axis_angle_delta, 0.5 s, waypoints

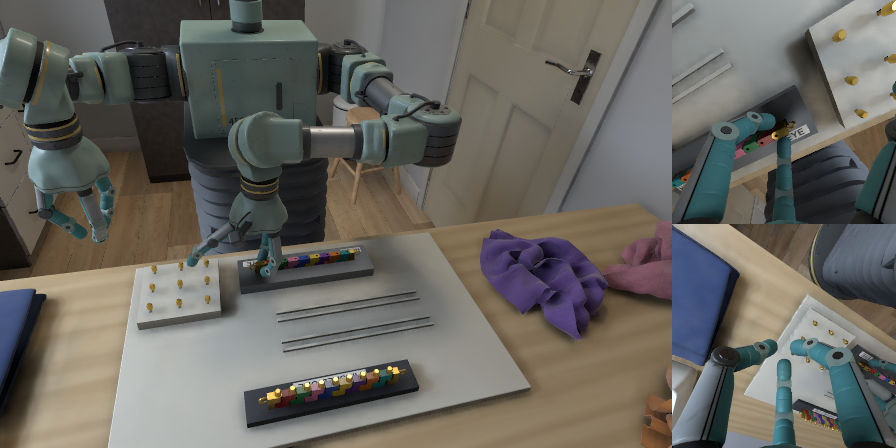R 418 -286 164, 0 0 -100, 1 100 0, 18, tips 0 -17 146, 14 9 146, -14 9 146. L 422 -45 52, 5 -8 -100, 2 -100 8, 86, tips 0 111 126, 18 -10 146, -18 -10 147. Base. Camera 987 -84 584, -75 24 -62, 26 96 6

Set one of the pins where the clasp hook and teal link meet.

right position: 0.0 0.0 0.0; rotation: -1.00 -0.10 -0.02 0.1; gripper: 1.8; thumb: 0.0 0.0 0.0; index: 0.0 0.0 0.0; middle: 0.0 0.0 0.0
left position: 0.2 9.0 5.9; rotation: 0.85 0.35 -0.39 1.6; gripper: 8.6; thumb: 0.0 0.1 -0.1; index: 0.1 0.0 0.0; middle: -0.1 0.0 0.1
base: 0.0 0.0 0.0
